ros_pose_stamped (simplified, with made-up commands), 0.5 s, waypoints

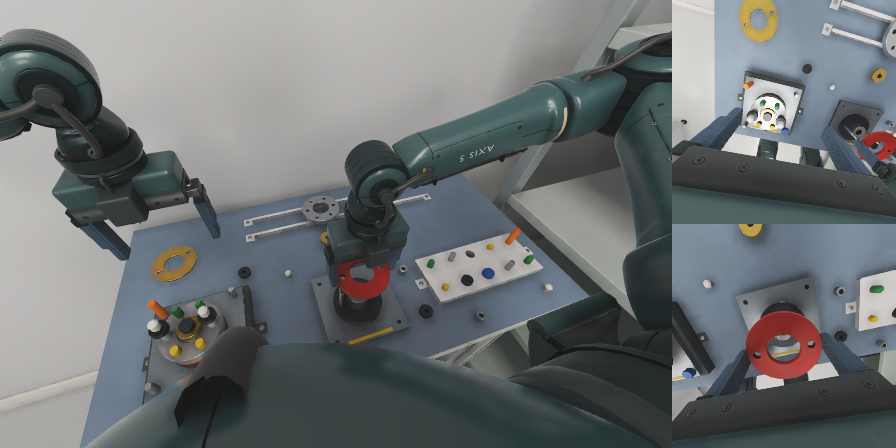R 328 -148 131, 0 0 -100, -1 -100 0, 97. L 401 125 240, 0 0 -100, 0 -100 0, 110. Base. Camera 104 -24 530, 64 -21 -74, -32 -95 0
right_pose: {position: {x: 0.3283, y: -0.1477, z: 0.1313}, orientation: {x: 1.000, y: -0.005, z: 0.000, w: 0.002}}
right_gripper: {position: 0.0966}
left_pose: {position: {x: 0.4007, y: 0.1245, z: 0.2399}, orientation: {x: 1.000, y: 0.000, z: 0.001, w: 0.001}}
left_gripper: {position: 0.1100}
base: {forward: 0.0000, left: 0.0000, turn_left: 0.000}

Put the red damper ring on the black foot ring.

right_pose: {position: {x: 0.3263, y: -0.1452, z: 0.0923}, orientation: {x: 1.000, y: -0.002, z: 0.000, w: -0.001}}
right_gripper: {position: 0.0867}
left_pose: {position: {x: 0.4006, y: 0.1238, z: 0.2400}, orientation: {x: 1.000, y: 0.000, z: 0.001, w: 0.001}}
base: {forward: 0.0000, left: -0.0001, turn_left: 0.000}
